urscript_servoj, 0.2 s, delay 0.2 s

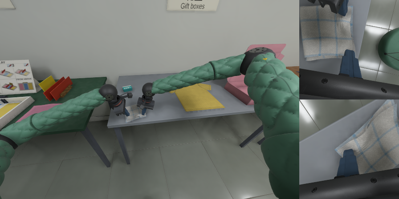R joints 102 32 -116 116 91 -56 -88, 658 -1 16, 3 21 -98, 17 96 21, 0. L joints 58 48 -61 129 73 -85 -16, 612 104 63, 13 -32 -94, -99 -3 -13, 0. Torso joints 580. Base. Camera 148 -5 551, 78 -6 -62, -8 -100 0
servoj([1.7752, 0.5551, -2.0197, 2.0231, 1.5796, -0.9765, -1.5379]) # right
rq_move(255) # right
servoj([1.0070, 0.8381, -1.0705, 2.2556, 1.2700, -1.4917, -0.2760]) # left
rq_move(255) # left
set_torso([0.580])
set_base([0.000, 0.000, 0.0000])

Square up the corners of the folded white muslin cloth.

servoj([1.7739, 0.5544, -2.0216, 2.0241, 1.5744, -0.9745, -1.5346]) # right
servoj([1.0372, 0.7971, -1.0836, 2.1963, 1.3477, -1.5378, -0.2120]) # left
rq_move(254) # left
set_base([0.000, 0.000, -0.0001])
